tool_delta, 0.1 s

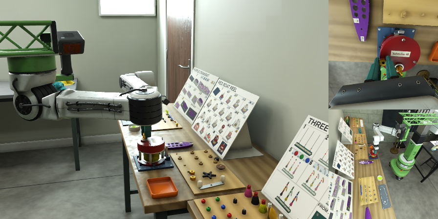R -79 451 1228, 0 100 0, 45 0 -89, 19. Base. Camera 564, 0 27 96, 100 1 0

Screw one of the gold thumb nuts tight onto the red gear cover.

R500500500500501558481 B500500500
